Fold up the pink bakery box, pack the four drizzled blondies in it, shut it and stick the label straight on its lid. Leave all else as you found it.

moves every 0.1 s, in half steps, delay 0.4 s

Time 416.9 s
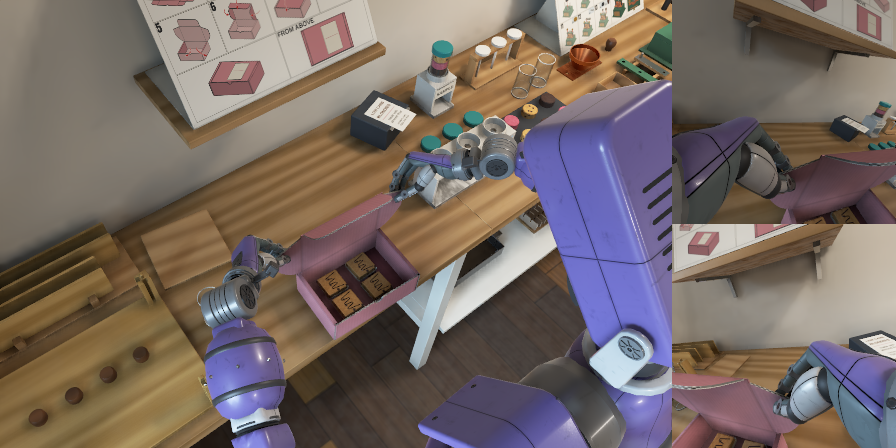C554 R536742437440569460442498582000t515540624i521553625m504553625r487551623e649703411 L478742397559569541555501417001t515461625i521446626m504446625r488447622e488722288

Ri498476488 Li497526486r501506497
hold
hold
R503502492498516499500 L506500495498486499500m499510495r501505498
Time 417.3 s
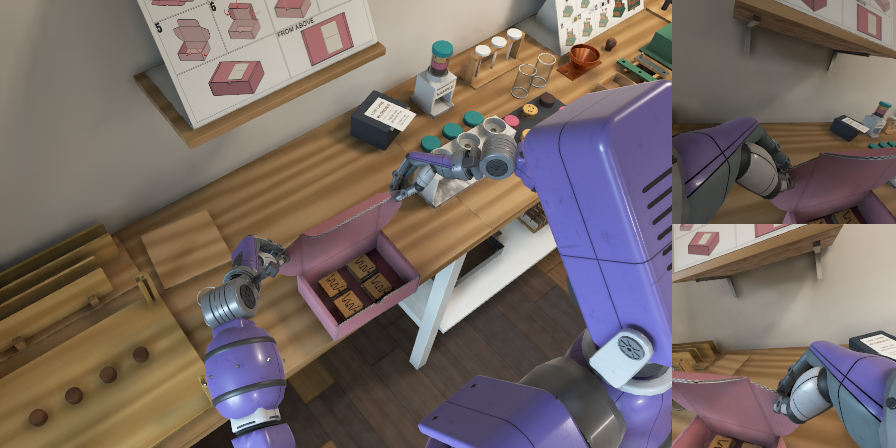C554 R536742437440569460442498582000t516541624i521553625m505552625r488550622e649703411 L478742397559569541555501417000t516459624i522446626m504446624r487448621e488722288

R505502486497530498500 L510500490498470499500
R507502481496538499500 L515500487498462499500
R505502481496540499500e506532482 L517502488498462496500
R505502481496542499500e499536482 L517502491498460496500
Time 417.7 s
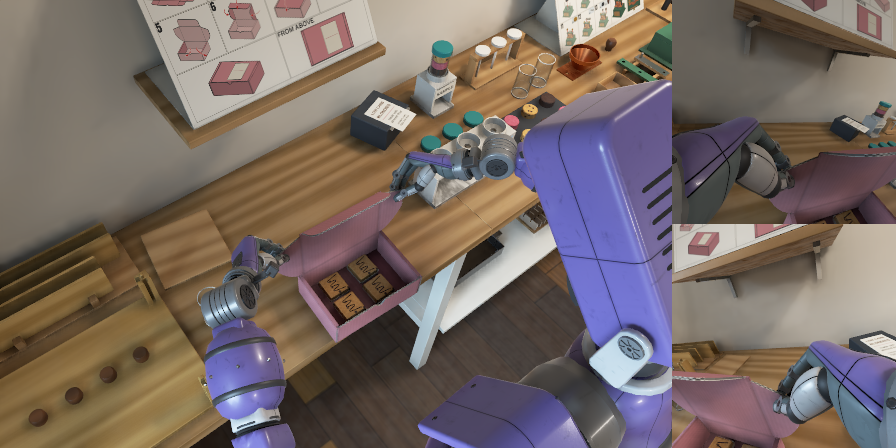C554 R536742437440569460442498582000t516541624i521553626m505552625r488550622e649703411 L478742397559569541555501417000t516458624i521447626m506447624r487449621e488722288

R502502481496540499500 L517502491498460496500
R502502481494540501500 L519502492498460496500
R500502480493540499500 L518502493498460493500
R497502480493542499500 L520502497499460492500
